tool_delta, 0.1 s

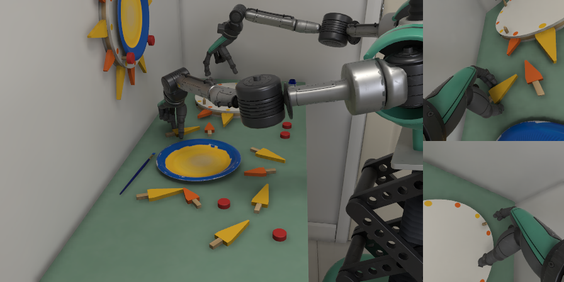R 23 521 1559, 18 98 -9, -85 20 49, 96, tips 16 -12 123, 23 106 124, 7 106 125, -10 40 66, -21 39 60. L -115 588 1215, 0 100 -1, 26 -1 -97, 51, tips 15 -14 125, 24 -80 125, 6 -80 125, -10 -40 66, -22 -39 60. Base. Camera 603, -1 46 89, 100 3 0

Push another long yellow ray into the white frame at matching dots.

Rt500500501i501499500m500499500r500500499l500500500 L500501502499500500499t500500500i500499500m500501500l500500500 B500500500
